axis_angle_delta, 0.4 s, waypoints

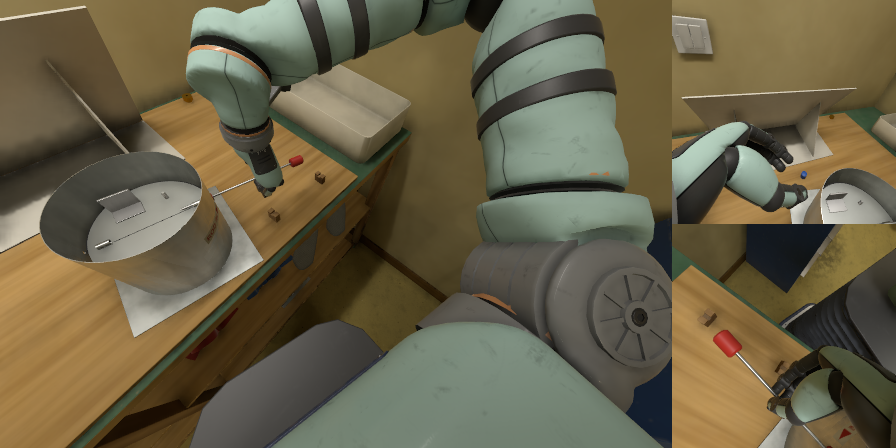R 464 -105 109, 62 8 -78, -77 -9 -63, 1, tips 13 33 104, 18 47 104, 3 47 104. L 455 233 284, 11 -74 -66, -93 -31 20, 27, tips 12 -20 105, 17 -59 105, 3 -59 105. Base. Head -32 49. Camera 162 -41 433, 39 -35 -85, -52 -84 11

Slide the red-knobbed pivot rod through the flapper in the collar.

right position: -0.3 2.7 0.0; rotation: 0.87 -0.35 0.35 0.1; gripper: 0.0; thumb: 0.0 0.1 -0.1; index: 0.0 0.0 0.0; middle: 0.0 -0.1 0.0
left position: 0.0 0.0 0.0; gripper: 2.6; thumb: 0.0 0.0 0.0; index: 0.0 -0.1 -0.1; middle: 0.0 0.0 0.0
base: 0.0 0.0 0.0
head: 0.1 0.0
